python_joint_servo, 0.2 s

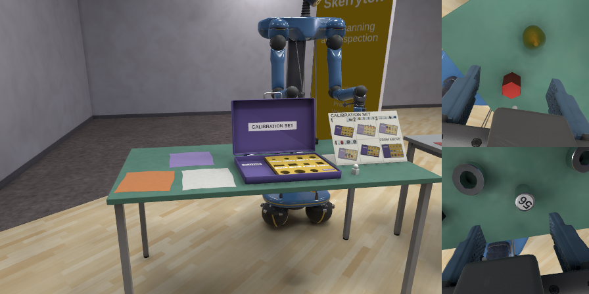R joints 2 3 103 0 -106 -2, 453 -228 133, 0 0 -100, 0 -100 0, 78. L joints 1 7 97 0 -105 51, 478 221 130, 0 0 -100, 79 -61 0, 81. Torso joints 801. Base. Camera 2372 -944 594, -95 13 -29, 14 99 -1
right.servo_j([0.034, 0.058, 1.790, 0.001, -1.853, -0.034])
right.gripper.move(0.078)
left.servo_j([0.015, 0.124, 1.700, 0.003, -1.827, 0.895])
left.gripper.move(0.081)
torso.move(0.801)
base.move(0.000, 0.000, 0.000)

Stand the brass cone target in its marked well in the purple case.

right.servo_j([0.041, 0.057, 1.771, 0.001, -1.834, -0.041])
right.gripper.move(0.075)
left.servo_j([0.014, 0.136, 1.664, -0.004, -1.798, 0.755])
left.gripper.move(0.078)
